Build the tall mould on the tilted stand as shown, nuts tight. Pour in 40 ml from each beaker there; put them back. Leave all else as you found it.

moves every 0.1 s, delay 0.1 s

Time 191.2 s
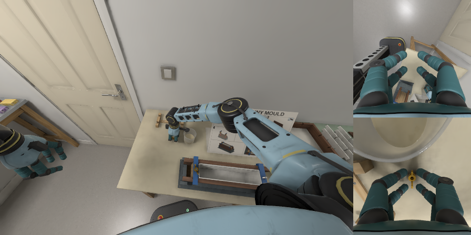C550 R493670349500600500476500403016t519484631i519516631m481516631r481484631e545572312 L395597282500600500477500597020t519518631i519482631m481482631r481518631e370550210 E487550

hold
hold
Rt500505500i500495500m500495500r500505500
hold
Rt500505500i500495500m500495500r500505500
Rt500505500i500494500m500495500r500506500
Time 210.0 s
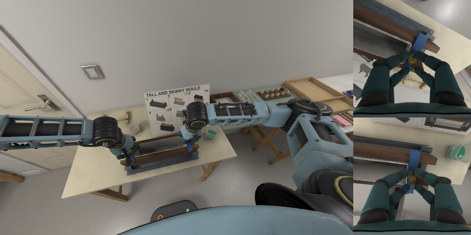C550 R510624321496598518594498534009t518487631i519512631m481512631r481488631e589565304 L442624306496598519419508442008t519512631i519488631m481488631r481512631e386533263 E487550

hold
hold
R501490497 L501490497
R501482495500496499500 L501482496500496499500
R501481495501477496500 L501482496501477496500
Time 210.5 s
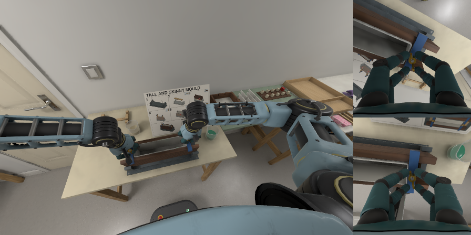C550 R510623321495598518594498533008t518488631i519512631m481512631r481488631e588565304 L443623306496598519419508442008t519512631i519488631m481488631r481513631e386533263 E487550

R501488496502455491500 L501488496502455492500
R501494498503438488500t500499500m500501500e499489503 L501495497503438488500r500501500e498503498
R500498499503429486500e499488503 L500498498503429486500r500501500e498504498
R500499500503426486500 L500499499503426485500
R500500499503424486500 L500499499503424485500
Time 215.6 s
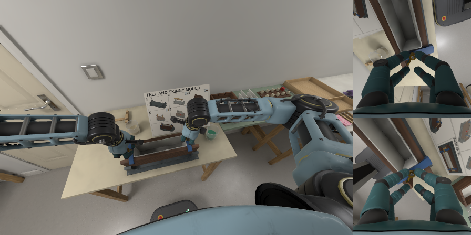C550 R510619320496598518527483595008t518488631i519512631m481513631r481488631e589561304 L443619305496598518501518402008t519512631i519488631m481488631r481512631e384533261 E487550

R501499499504424486500 L501500499504424485500
R500500499504423485500e498489502 L500500499503423485500e498507499
R500500499504423485500 L500500499503423485500
R500500499504424485500 L500499499503424486500
R500499499503424485500 L500500499503424486500
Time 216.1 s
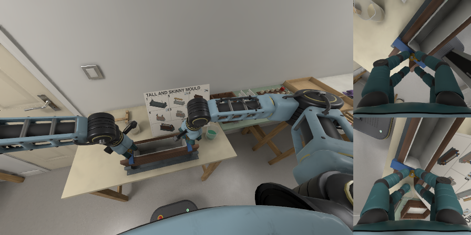C550 R510619321496598519431483570008t518488631i519512631m481513631r481488631e588557305 L443619305496598518587512452008t519512631i519488631m481488631r481512631e383536260 E487550

R500499499503424485500e498489502 L500500498503424486500e498508499
R501499499503424485500 L500500499504424486500
R500501499503427486500 L500501499504427487500
R500509501502446490500 L500509501503446490500
R499517502501472495500 L500517502501472495500
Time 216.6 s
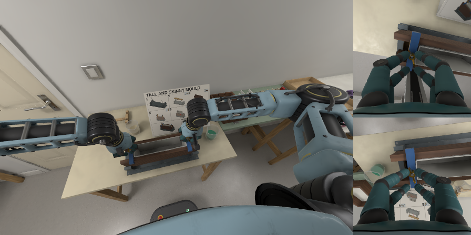C550 R510619321496598519403500477008t518488631i519512631m481513631r481488631e588554306 L443619305496598519587494549008t519512631i519488631m481488631r481512631e382540260 E487550

R499517502500509502500 L500517502500509502500e503504506
R500511501499540508500 L500511501498540507500e504497505
R501505500498562511500 L500504500498561511500e505491504
R501501499497572513500 L500501499497572513500
R500500499496575514500e500509499 L500500499497575514500
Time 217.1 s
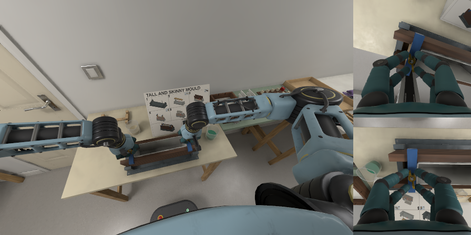C550 R510624322496598519400497495009t518487631i519512631m481513631r481488631e588557306 L442624306496598519594498533010t519512631i519486632m481488631r481513631e383540262 E487550

R500500499497576515500m500499500 L500500499497576515500
R500500499497576515500 L501500499497576515500i500502499
R500500499497577515500 L500500499497577515500e506489504
R500500499497577515500m500498500 L500500499496577514500r500499500
R500500499497577515500t501502499e502510497 L500499499496577514500
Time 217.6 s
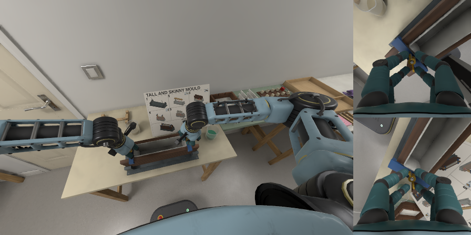C550 R510624322496598518445482582010t518486631i519512631m481513631r481488631e588561305 L442624306496598519576515437010t519512631i519486631m481488631r481513631e385536263 E487550

R500499499497577515500 L500499499496577514500
R500499499497577515500 L500499499497577514500i500503499e502497501
R500500499497576515500t500502500 L500499499497577514500r500498500
R500499499497576515500e500510497 L500500499497576515500
R500500499497576514500 L500500499497576515500
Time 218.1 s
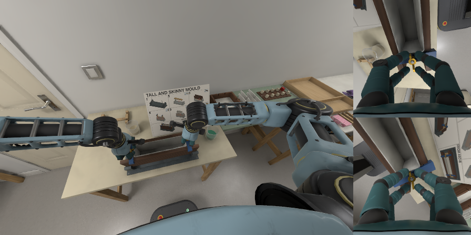C550 R510624322496598518535484592009t519487631i519512631m481513631r481488631e588565304 L442624306496598518493518402009t519512631i519487631m481488631r481514631e385534263 E487550

R500500499497573514500 L500500499497573514500r500497499
R500500499497554510500 L500499499498554510500
R500499499498532506500 L500499499498532506500r500497499
hold
R500500499500505501500t500501499 Lr500497499
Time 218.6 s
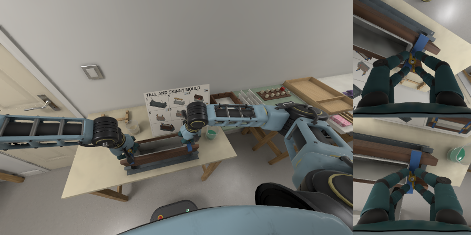C550 R510624322495598518594498535008t519488631i519512631m481513631r481488631e588569303 L442624306496598519420508441009t519512631i519488631m481488631r481513632e386532263 E487550

hold
Rm500498499 Lr500497499
hold
R501498499 L501498499
R501490497 L501490497
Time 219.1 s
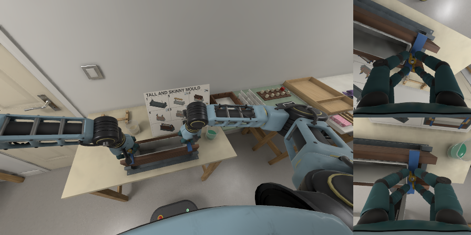C550 R510624322495598518595499531008t519488631i519512631m481513631r481488631e588569302 L442624306496598518418507444008t519512631i519488631m481488631r481513631e387532264 E487550

R501482496501496499500 L501482496501497499500
R501482495501477496500e500488503 L501483496502478496500
R501488496502455491500m500499499e500487504 L501489497502456492500i500501500r500497498
R501494498503438488500t500499500m500501500e499487504 L501495497502437488500i500499500r500501500
R500498499503429486500t500499501e499489504 L500498499503428486500
